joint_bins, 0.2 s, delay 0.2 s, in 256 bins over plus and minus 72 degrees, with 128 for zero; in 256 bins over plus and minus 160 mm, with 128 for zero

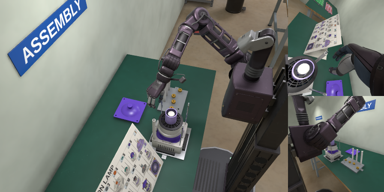R joints 127 12 -111 107 103 -37 33, 415 137 289, 0 0 -100, 47 88 0, 28, tips 13 19 104, 20 60 105, 5 60 106, -8 34 55, -18 33 50. Torso joints 647. Base. Camera 217 812 1124, 24 -62 -74, -95 -32 -3

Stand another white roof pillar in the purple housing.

132 140 122 136 125 128 131 94 128 128 128 128 128 128 128 128 128 128 128 128 128 128 128 128 128 128 128
